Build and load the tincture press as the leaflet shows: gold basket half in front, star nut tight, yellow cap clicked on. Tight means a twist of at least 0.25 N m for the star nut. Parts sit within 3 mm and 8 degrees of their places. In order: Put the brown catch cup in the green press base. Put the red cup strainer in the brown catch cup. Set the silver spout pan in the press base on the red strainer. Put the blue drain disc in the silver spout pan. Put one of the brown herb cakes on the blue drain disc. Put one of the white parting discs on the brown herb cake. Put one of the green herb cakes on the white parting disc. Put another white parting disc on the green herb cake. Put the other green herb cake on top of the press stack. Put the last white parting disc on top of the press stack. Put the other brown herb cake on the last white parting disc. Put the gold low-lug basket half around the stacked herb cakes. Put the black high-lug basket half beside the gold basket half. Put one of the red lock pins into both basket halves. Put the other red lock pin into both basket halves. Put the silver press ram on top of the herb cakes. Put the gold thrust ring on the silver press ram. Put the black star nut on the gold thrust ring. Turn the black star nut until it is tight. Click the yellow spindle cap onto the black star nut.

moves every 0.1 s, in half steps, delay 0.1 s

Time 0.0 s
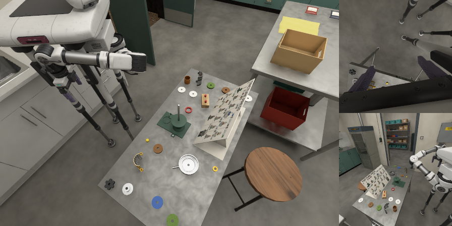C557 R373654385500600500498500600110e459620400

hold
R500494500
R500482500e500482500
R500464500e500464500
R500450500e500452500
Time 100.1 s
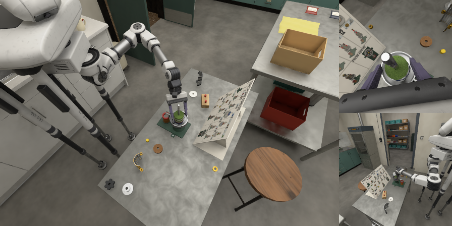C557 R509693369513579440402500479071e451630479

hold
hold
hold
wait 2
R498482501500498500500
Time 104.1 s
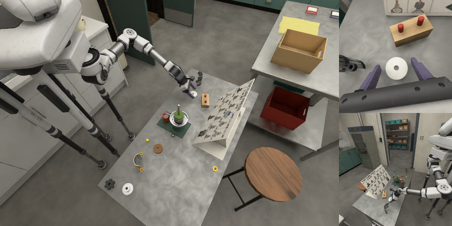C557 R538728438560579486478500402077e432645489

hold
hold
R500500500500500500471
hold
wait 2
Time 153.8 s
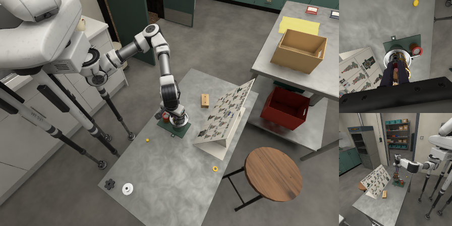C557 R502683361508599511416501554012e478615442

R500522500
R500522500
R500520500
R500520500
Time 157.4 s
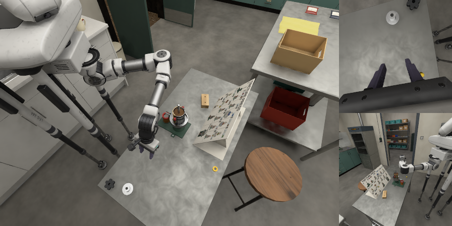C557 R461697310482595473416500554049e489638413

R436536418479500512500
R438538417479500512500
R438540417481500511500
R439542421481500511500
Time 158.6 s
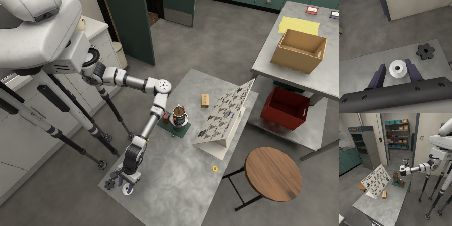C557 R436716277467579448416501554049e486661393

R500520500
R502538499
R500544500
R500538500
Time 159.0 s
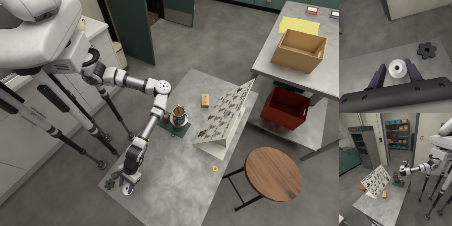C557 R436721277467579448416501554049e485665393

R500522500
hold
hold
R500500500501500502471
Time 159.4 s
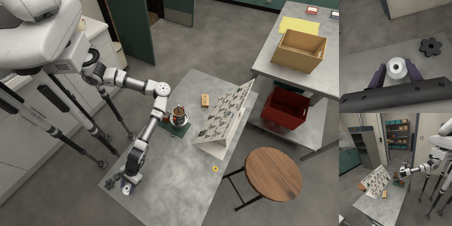C557 R436725277467579448416501555049e485666393

hold
hold
hold
hold
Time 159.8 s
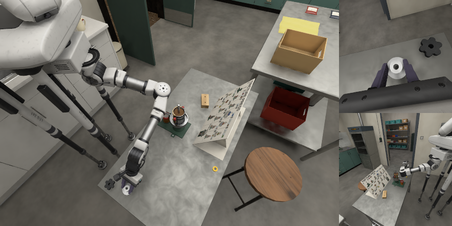C557 R436725277467579448416500555029e484666393

hold
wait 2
R503486505499498498500
R509472514499496498500
R521460534500488500500
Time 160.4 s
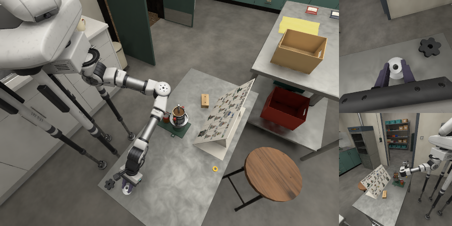C557 R437722279468579448415501553028e485665394

R532456556501482502500
R543448575500476500500
R547444584500474500500
R546440586500474500500
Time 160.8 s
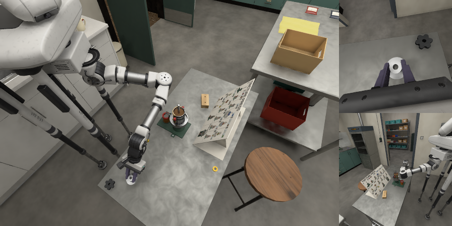C557 R445712292476579443408501539028e487659412

R546440586500474500500
R545438589500472500500
R547438588500472500500
R547438588501472502500
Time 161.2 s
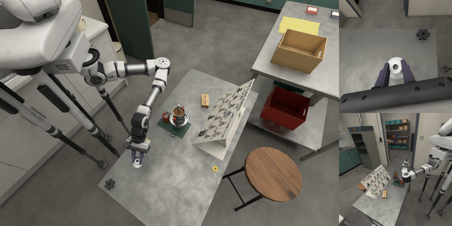C557 R455699311488578439402501520028e484652434

R546438586501472502500
R546438586502472499500
R546436586500472500500
R549436587500472500500
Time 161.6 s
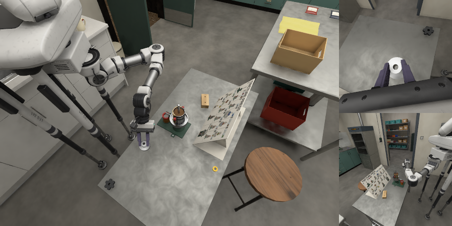C557 R464686329501579438400501500028e474645455

R549436587500474500500
R551438587500474500500
R552438584500472500500
R554438585500472500500
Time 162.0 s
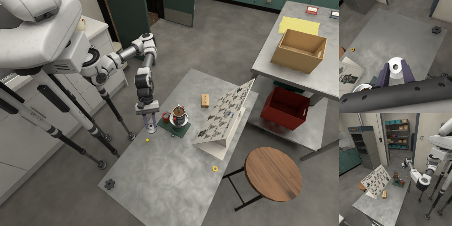C557 R475673347513578439402501480028e460639472

R556438584500472500500
R562438583500472500500
R562444577500474500500
R560458560500478500500
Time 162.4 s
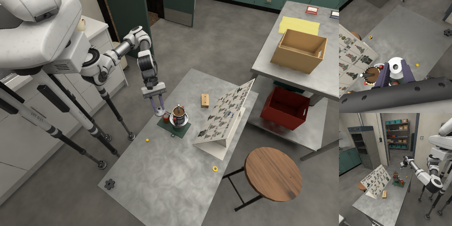C557 R487661364524578443408501462028e447635482

R551472537500482500500
R531486518
hold
hold
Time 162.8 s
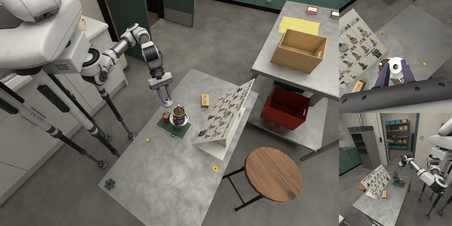C557 R494657369529578445411501454028e445633483

hold
R520500499
R540500501
R547502501
R545502501
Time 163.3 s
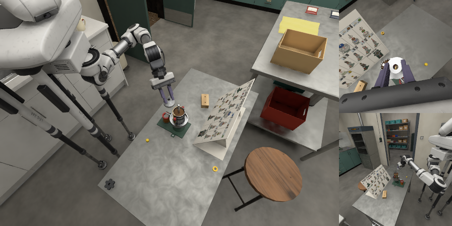C557 R499657369528579445411500455028e447634481

R538502501
R534506501
R529512499
R522514500
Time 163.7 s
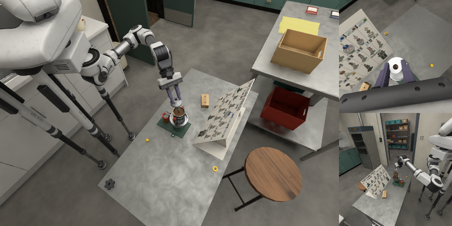C557 R507658370528579445411500455028e450635480

R512518501
R504522500
R500524500
R500526500
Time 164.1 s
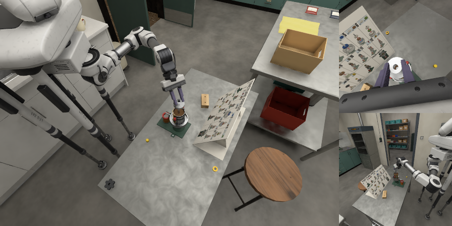C557 R509663369529578445411501455028e451637479

R501542502
R502558499
R500562500e495538503
R500558500e496536500
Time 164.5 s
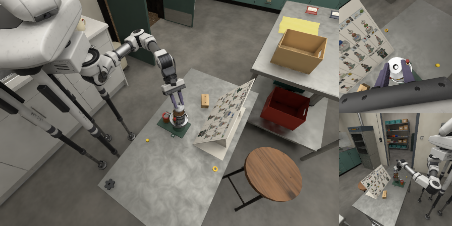C557 R509672369528579445411500455028e450643480

R500546500
R502530499501498502514
R502516499501498502511
R500506500500500500500
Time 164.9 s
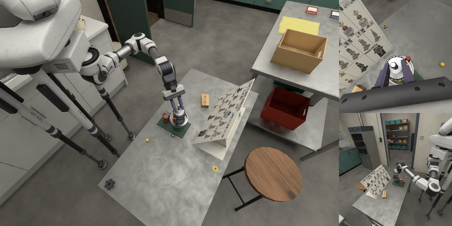C557 R509681369528579445411500454028e449646480

hold
R500500500
hold
hold
hold
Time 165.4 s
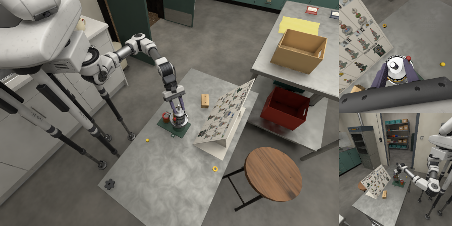C557 R509681369528579445411500454039e449647480

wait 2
R500480500
R502460499
R509454487499494498500
R520462468496486497507
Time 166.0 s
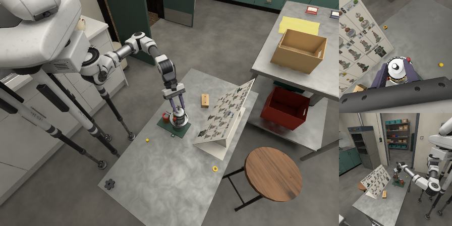C557 R510675369530578446412501453039e450643480

R532466447494476496500
R542468431494470496500
R547478417496466497500
R549490409498464496500
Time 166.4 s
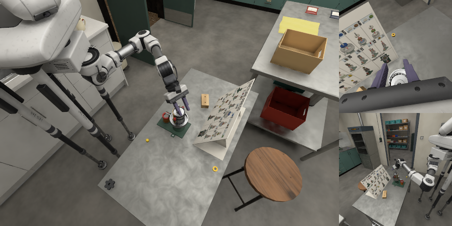C557 R518668355541576450423500437046e463636469

R550506407499464498500
R549518408500464500500
R546534411501462502500
R543544415501462502500
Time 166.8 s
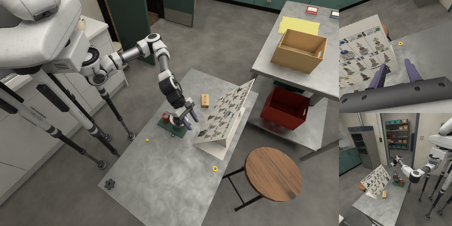C557 R527672336553576462442500419046e479632447

R542556422501462502500
R540564427501462502500
R539572434503462501500
R543578441504462503500
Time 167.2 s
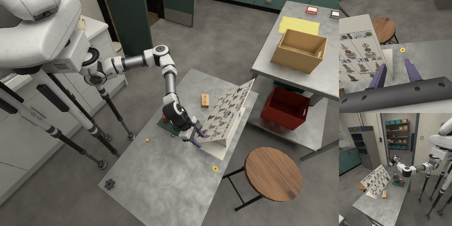C557 R536684321559577478465500406046e488636423

R544582450502462504500
R547586455501462502500
R550588460500462500500
R551588464500464500500
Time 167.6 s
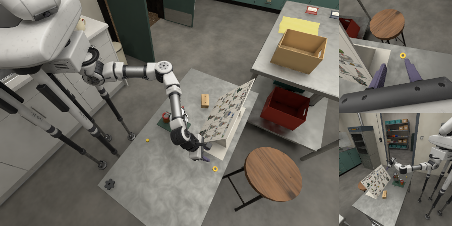C557 R545701311562578495492500400046e489645401

R554588469500464500500
R554584474500464500500
R546570480500470500500
R533552486500478500500
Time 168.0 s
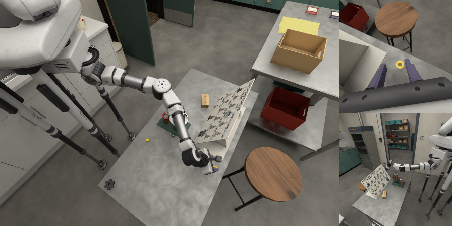C557 R556717305561579510516500401046e485654380

R520530495
hold
hold
hold
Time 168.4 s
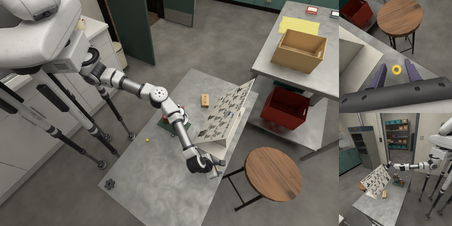C557 R558721304560579513521500402046e482656375

hold
hold
hold
R501502502
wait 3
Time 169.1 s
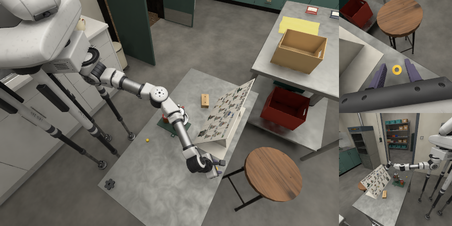C557 R559721304560579513520500402046e483656376

R496514502
R492530502
R494538501
R497532499
R500518500
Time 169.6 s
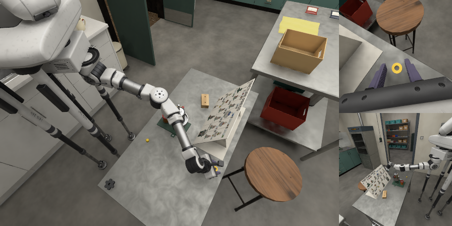C557 R558727305560579513521501402046e482659375

hold
hold
R500500500500498500472
hold
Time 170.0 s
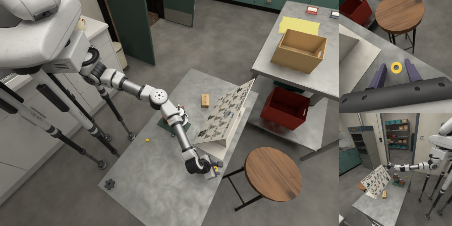C557 R558728305560579513521500402046e481660375

R499502498500500500500
hold
R500500500
hold
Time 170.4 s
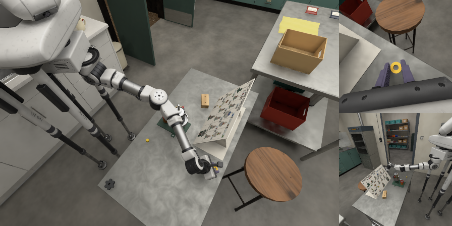C557 R557728305560579513521500402027e481660374

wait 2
R496484500500502500500
R491468500500504500500
R476452501500514500500
R461442506500524500500
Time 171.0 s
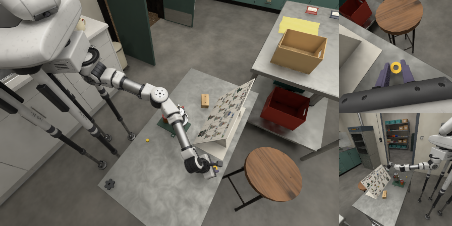C557 R555723304561578511517500401027e484657379

R447432519500532500500
R442424532500536500500
R443422543501538502500
R447422550503540501500
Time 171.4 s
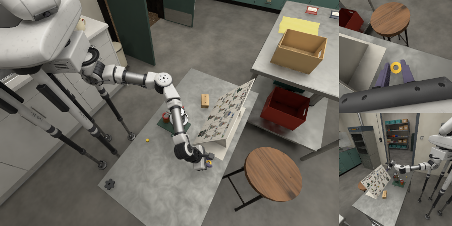C557 R544708310562578495492500400027e489649401

R449426556503540501500
R451428559501540502500
R452428561500540500500
R453428563500540500500
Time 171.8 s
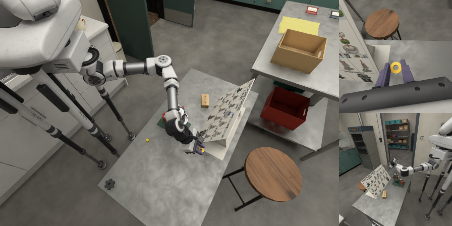C557 R534692322558578478465501406027e487640424

R454432567501540502500
R455434568501540502500
R456434570500538500500
R457436572500538500500
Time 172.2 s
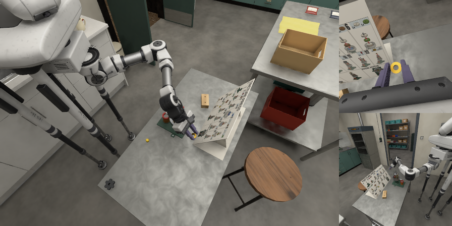C557 R524679336550578464441501420027e479634446

R457438576499540503500
R458440578499540503500
R459442580500540500500
R461448579500538500500
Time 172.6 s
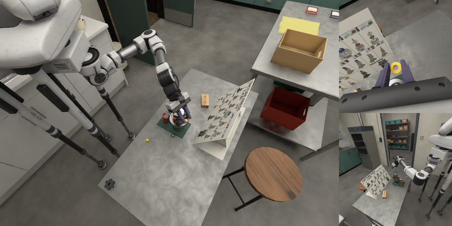C557 R516666352539578451421501439027e466631466

R467462569500532500500
R477478553499524503500
R488490530501514502500
R496496511500506500500
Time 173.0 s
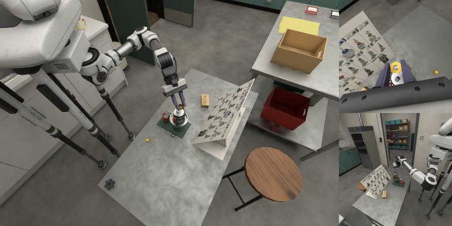C557 R510661363529579446412501453027e456634475

hold
hold
R497504517
R493506532
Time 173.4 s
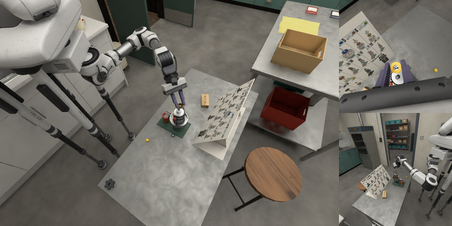C557 R510661364529579445411501454027e455635476

R492512535
R493518523
R498524510
R499526503501500502500
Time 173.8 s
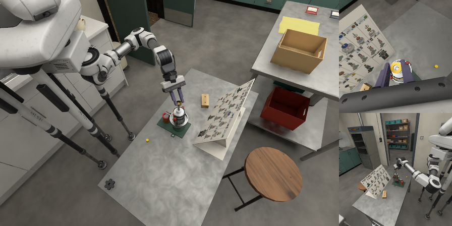C557 R509664369529578445411501454027e451638480

R500526500
R500528500
R500536500
R500542500
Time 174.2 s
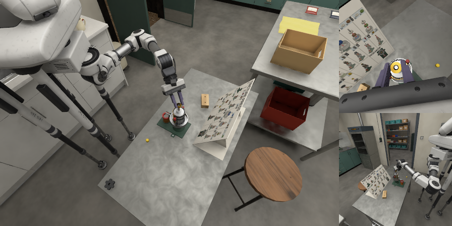C557 R509670369529579446411500454027e450641480

R500540500
R500530500500500500514
R500516500500500500510
hold
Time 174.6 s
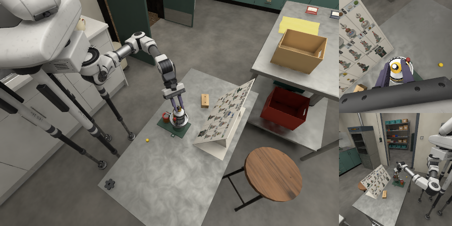C557 R509677369528579445411500454027e450644480

hold
hold
hold
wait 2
R502482499499500498500
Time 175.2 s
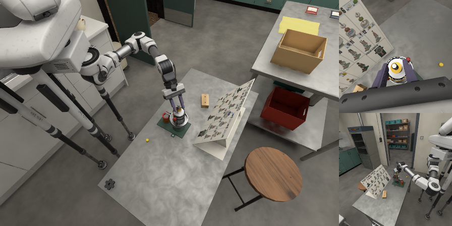C557 R509677369528579445411500454037e450644480

R504464494497502499500
R508454476496504497500
R511452455494508496500
R503458438494508496500
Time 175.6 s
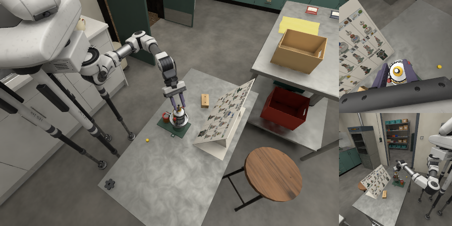C557 R510669365528577443410501457037e454641477

R492470428495508498533
R471488423
R455504422500504500500
R438522423505500502500
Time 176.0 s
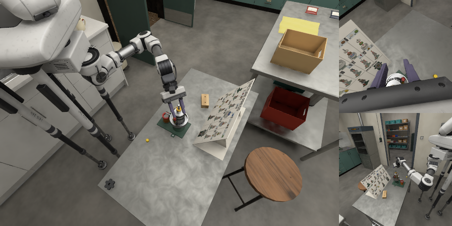C557 R505665349526576440408501461055e463637469

R428532426506498504500
R421542429509496505500
R421546434512494506500
R421550438512492506500
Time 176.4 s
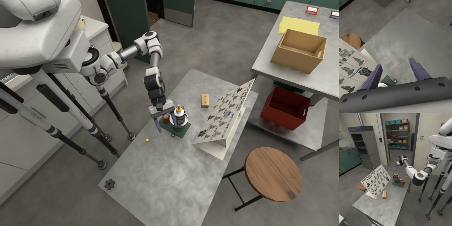C557 R490673334525580446409500458070e473632456

R418550442512490506500
R418552444514488506500
R418552444515488508500
R418552444516486510500
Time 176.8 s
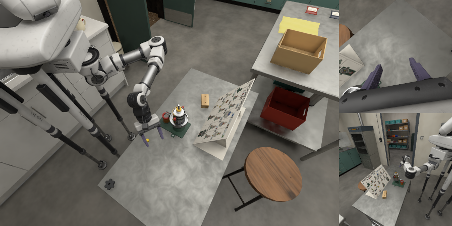C557 R473684322525586456413500451070e484629435

R416552445516486510500
R416552445516484510500
R415552448517482512500
R415552448517482512500
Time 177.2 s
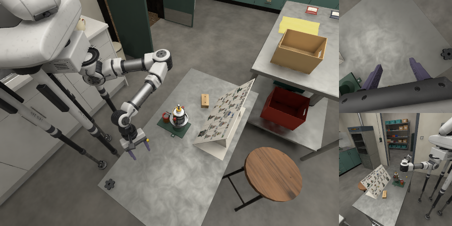C557 R455695311523592469419500441070e489631406

R415552448516480515500
R414550446516478515500
R412550447517478516500
R412550447517478516500
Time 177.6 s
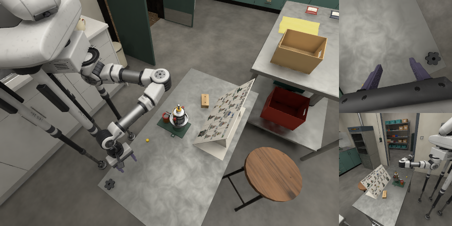C557 R437706300516597483429500430070e485638379

R412548447515476517500
R411546445513476518500
R415546448513476518500
R428538457510478515500
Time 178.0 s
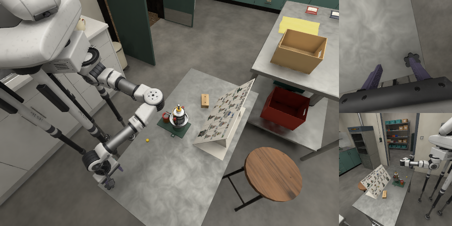C557 R419716289506600496442500419070e476648358

R447528468506484513500
R472514483503492507500
hold
R499500498
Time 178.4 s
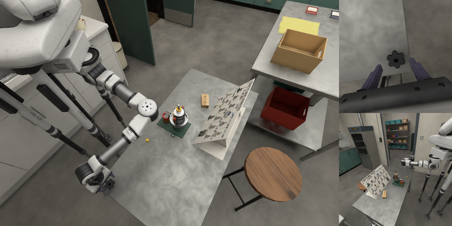C557 R412720285501600500448501414070e471651352

hold
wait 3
R502498499
hold
hold
